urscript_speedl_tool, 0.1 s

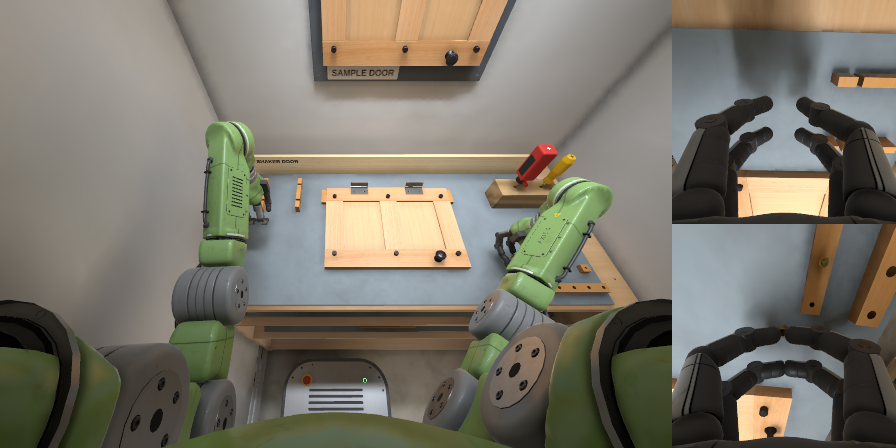R 486 641 319, 0 100 0, 15 0 -99, 3, tips 19 -10 131, 18 9 131, -18 6 130, -18 -6 130. L -220 586 430, 0 100 0, 0 0 100, 22, tips 19 19 146, 18 -19 147, -18 -20 147, -18 20 146. Base. Head 0 56. Camera 689, 0 83 56, 100 0 0

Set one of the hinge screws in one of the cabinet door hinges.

speedl(in_tool([-0.068, -0.135, -0.009, 0.02, 0.01, -0.68]), a=5) # right
rq_move(255) # right
set_thumb([0.000, 0.000, 0.000]) # right
set_index([0.000, 0.000, 0.000]) # right
set_middle([0.000, 0.000, 0.000]) # right
set_ring([0.000, 0.000, 0.000]) # right
speedl(in_tool([0.000, 0.000, 0.000, 0.00, 0.00, 0.00]), a=5) # left
rq_move(209) # left
set_thumb([0.000, 0.000, 0.000]) # left
set_index([0.000, 0.000, 0.000]) # left
set_middle([0.000, 0.000, 0.000]) # left
set_ring([0.000, 0.000, 0.000]) # left
set_base([0.000, 0.000, 0.00])
set_head([0.00, 0.00])
